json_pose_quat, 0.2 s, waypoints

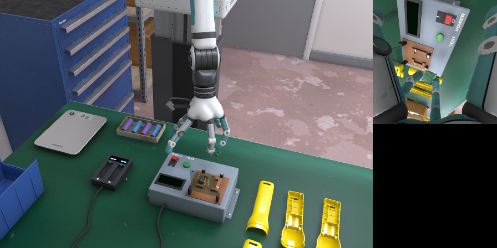R 542 280 143, 23 14 -96, -75 65 -9, 158, tips 0 -119 127, 114 -37 128, 70 97 128, -18 29 148, -36 -12 148. Camera 1350 486 840, -76 -25 -60, -33 94 2
{"arm": {"position": [0.542, 0.280, 0.143], "rotation": [0.133, -0.417, 0.899, 0.014], "gripper": 0.158, "thumb": [0.000, -0.119, 0.127], "index": [0.114, -0.037, 0.128], "middle": [0.070, 0.097, 0.128], "ring": [-0.018, 0.029, 0.148], "little": [-0.036, -0.012, 0.148]}}

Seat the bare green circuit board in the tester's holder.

{"arm": {"position": [0.571, 0.285, 0.130], "rotation": [0.112, -0.546, 0.830, -0.006], "ring": [-0.017, 0.028, 0.148], "little": [-0.036, -0.011, 0.148]}}
